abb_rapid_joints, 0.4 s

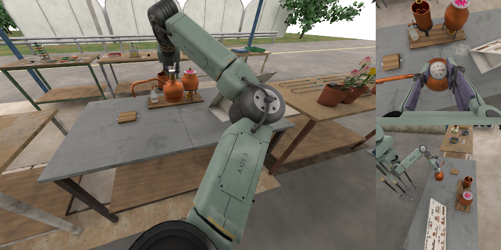R joints 54 113 -65 80 -95 92 42, 856 -110 1131, 57 -13 -81, -21 -98 1, 34. Torso joints 586. Base. Head -15 40. Camera 238 -22 1325, 74 -20 -64, -26 -97 0
MoveAbsJ [53.6,113.1,-65.0,80.4,-95.2,91.7,42.3], vmax, fine, tool0;
g_MoveTo 34.0;
Set_torso [585.6];
Set_base [0.0,0.0,0.0];
Set_head [-15.0,40.0];

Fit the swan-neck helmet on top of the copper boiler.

MoveAbsJ [43.5,117.6,-61.6,61.7,-97.0,96.4,30.8], vmax, fine, tool0;
g_MoveTo 0.0;
Set_base [0.3,0.0,0.0];
